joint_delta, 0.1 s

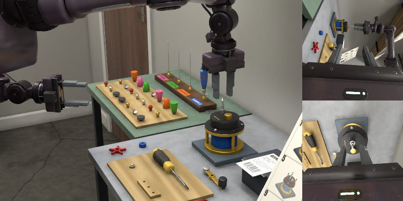R joints 109 63 -121 81 -77 11 -138, 501 -449 184, 0 0 -100, 90 -43 0, 33. L joints -38 14 -22 119 -33 7 81, 297 -79 160, 51 -86 0, 0 0 100, 50. Torso joints 784. Base. Camera -629 -1207 693, 69 63 -36, 67 -75 -4

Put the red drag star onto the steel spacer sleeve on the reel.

R533498483509484512505500 L500500500501500499501500 B500500500
